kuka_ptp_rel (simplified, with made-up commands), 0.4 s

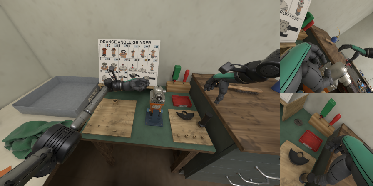R joints 80 85 -62 120 71 -70 40, 492 -338 226, 0 1 -100, 100 -5 0, 78, tips 15 0 124, 21 93 125, 4 92 125, -12 94 122, -28 96 106. L joints 57 10 -29 53 117 -77 6, 559 -39 216, -65 -76 2, -76 65 1, 7, tips 18 -31 106, 18 -63 108, 6 -44 74, -10 -40 66, -21 -39 59. Torso joints 225. Base. Head 0 31. Camera 155 0 515, 77 0 -64, 0 -100 0

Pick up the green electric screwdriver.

R: PTP_REL {A1 5.55, A2 -16.32, A3 -2.31, A4 -25.51, A5 -5.43, A6 -3.31, A7 -3.87}
R: GRIP(57.1)
R: SET_thumb({thumb_x -0.4, thumb_y 6.9, thumb_z 0.1})
R: SET_index({index_x -0.1, index_y -6.4, index_z 0.2})
R: SET_middle({middle_x 0.0, middle_y -3.8, middle_z 0.6})
R: SET_ring({ring_x 0.0, ring_y -8.7, ring_z 0.0})
R: SET_little({little_x 0.5, little_y -8.5, little_z 2.1})
L: PTP_REL {A1 1.69, A2 14.42, A3 -5.72, A4 20.98, A5 -11.90, A6 1.58, A7 11.07}
L: GRIP(7.8)
